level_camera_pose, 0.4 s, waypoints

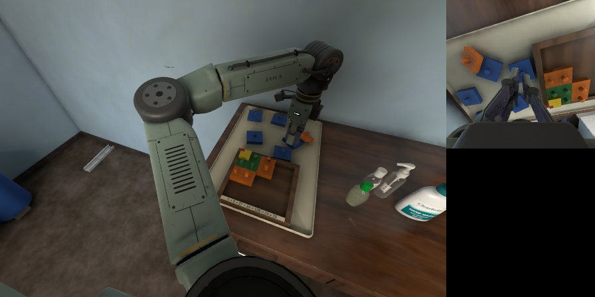R 220 424 447, -1 100 0, -60 0 -80, 7. Base. Camera 517, 0 73 69, 100 0 0
R555606362499600500440500420007 B500500500

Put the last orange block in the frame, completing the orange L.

R580610383474595483420469449024
